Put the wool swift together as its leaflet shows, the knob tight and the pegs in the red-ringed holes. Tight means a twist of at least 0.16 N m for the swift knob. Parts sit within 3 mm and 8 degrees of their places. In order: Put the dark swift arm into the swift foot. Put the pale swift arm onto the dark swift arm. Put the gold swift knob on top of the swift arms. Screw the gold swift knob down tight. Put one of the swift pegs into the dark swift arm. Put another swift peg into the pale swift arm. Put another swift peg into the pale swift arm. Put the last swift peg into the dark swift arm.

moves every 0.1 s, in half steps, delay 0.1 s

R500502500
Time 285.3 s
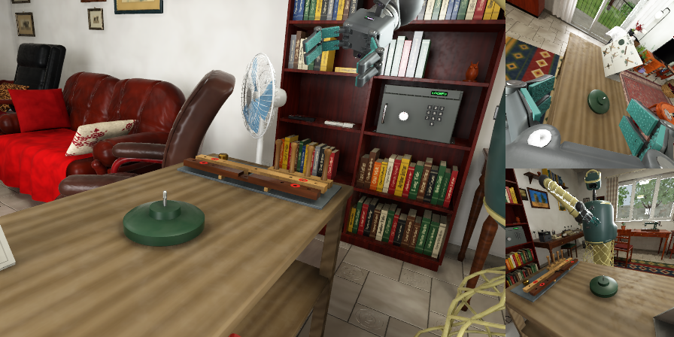C517 R537496408433558453430473566112e635399517

B495500506
B484500521
R501502494 B472499538
B465498549
R501502492 B464498548
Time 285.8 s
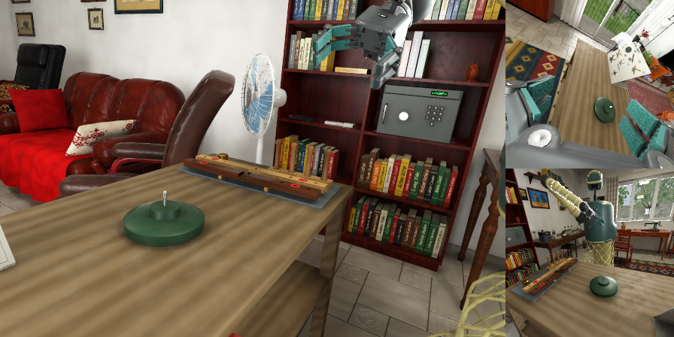C517 R542496393438558447424473560112e632400511

B471499537
B485500518
hold
R495504507
hold
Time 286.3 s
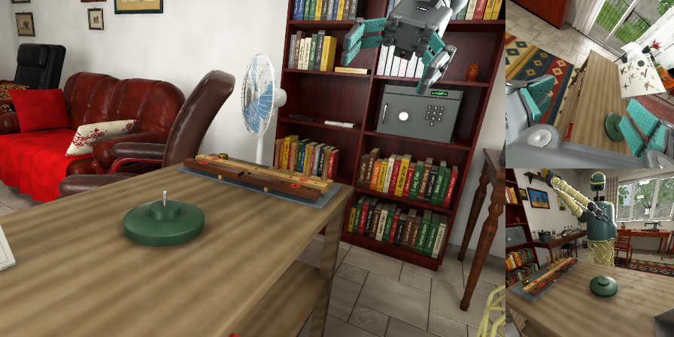C517 R549496376442558442420473553112e627399499

hold
hold
hold
hold
hold
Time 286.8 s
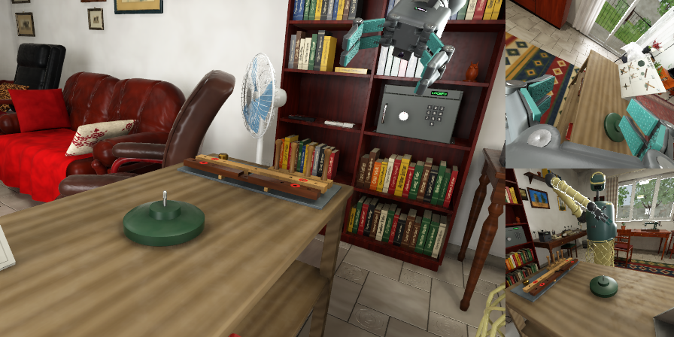C517 R549496376442558442420473553112e627399500

R497508508500504500460
R492518521498512498460
R484532542496520498460
R477544558494528497460
R474550569494534497469
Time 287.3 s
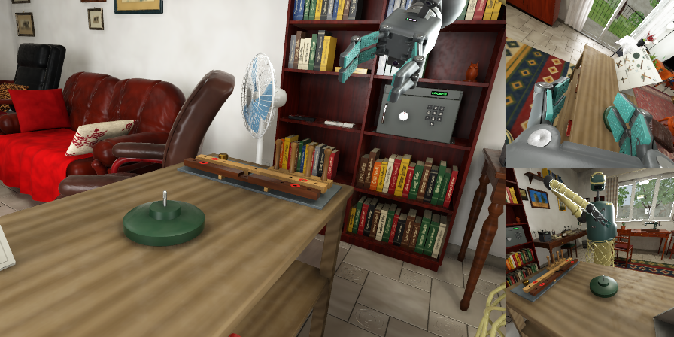C517 R546500382437557448426475562067e626404504

R474552571494536497500
R474552569496536496500
R474554571496538496500
R472554571494538497500
R472554573494538497500
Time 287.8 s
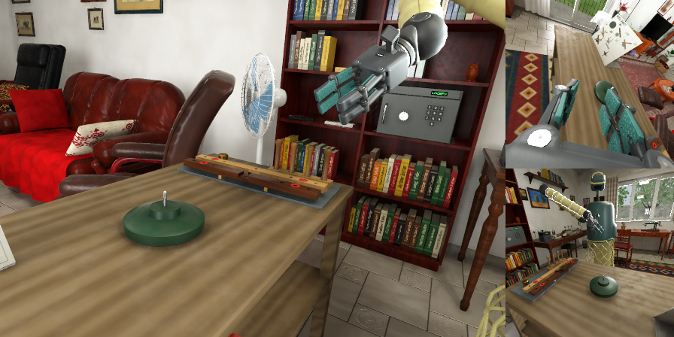C517 R539514401425557467450482584047e622422516

R472554573494538497500e492542521
R474554571494536497500
R474552571496536496500
R472552573496538496500
R474554573494538497500
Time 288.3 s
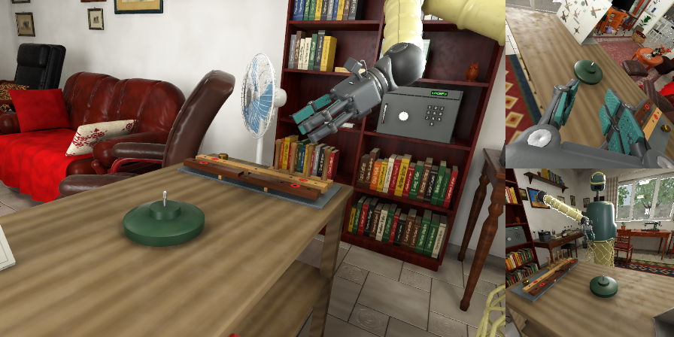C517 R532528421420559490480489597047e620436523

R474554573494538497500
R474552573496538496500
R474552571496536496500
R474554571494536497500
R474554573494538497500
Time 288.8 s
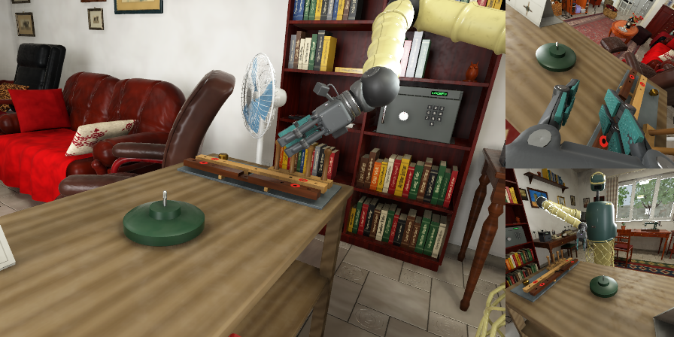C517 R525542441423562514514495599047e617448527

R474552573496538496500
R474550569496536496500
R476550564496530498500
R479548560496524498500
R481544554498516498500
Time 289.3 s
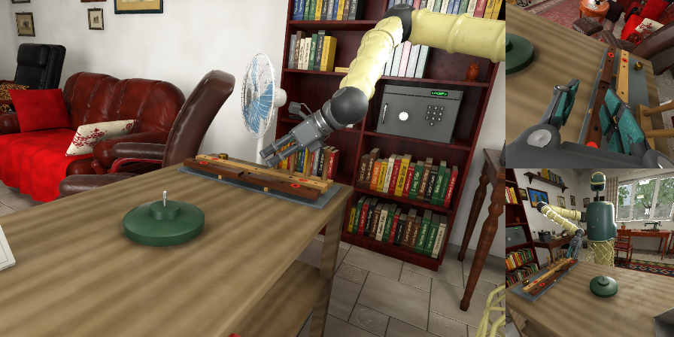C517 R518555460432565533544499590047e615460529

R482540546500510500500
R487536537500504500500
R491530529
R492520521
R495512510
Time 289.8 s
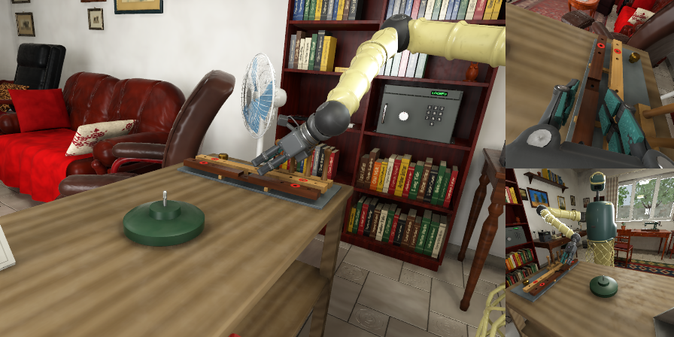C517 R514565471435566537549500587047e616467531

R498506504
hold
hold
hold
hold
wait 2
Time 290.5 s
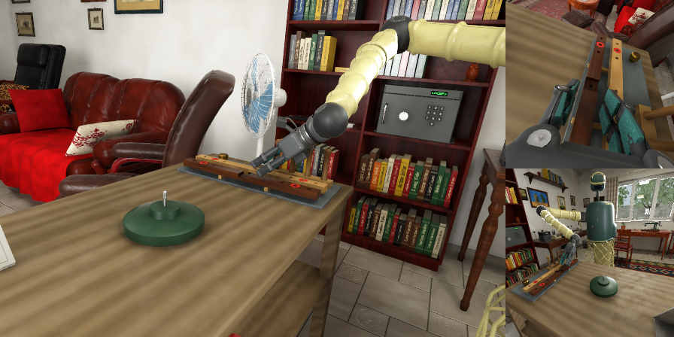C517 R514566472434566537549500587047e616468531

R500504498
hold
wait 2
R489514507502500500500
R477528514
R479542512502498498500
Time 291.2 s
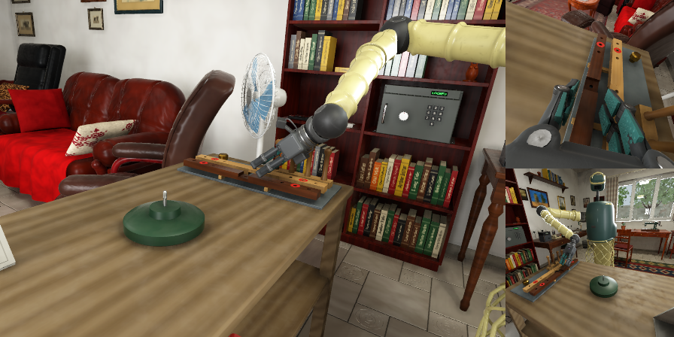C517 R513567473434566537549500587047e615468531

R489544507
R496536502
R498522500
R498510498
R500504498
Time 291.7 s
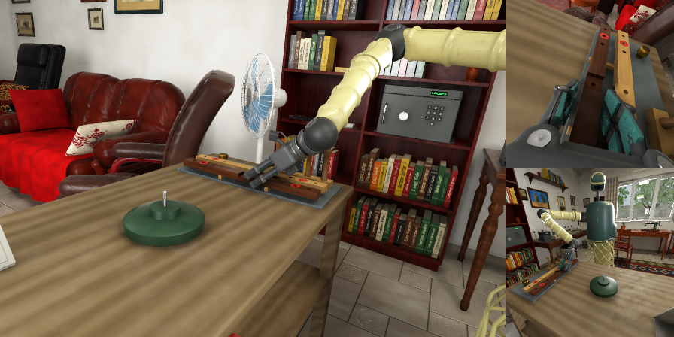C517 R509576475435566538549498587047e613474530

hold
R500502500500500500460
R500502500500500500460
R500502500500500500460
R500504500500500500466
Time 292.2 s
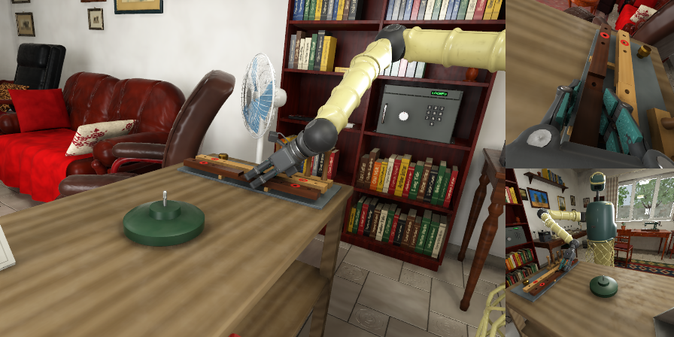C517 R509576475435566537548499587033e613474530

hold
hold
R500492500
R500476498
R498452496
R495436490
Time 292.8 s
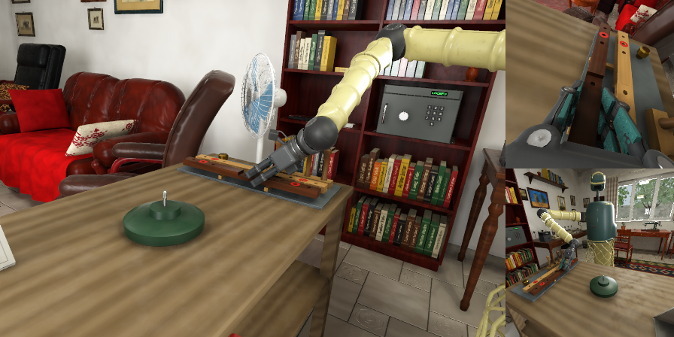C517 R509574475435566537548499587034e614473530

R481438472502498502500
R470450452502492502500
R466470453500480500500
R467484467500468500500
R472494476500464502500
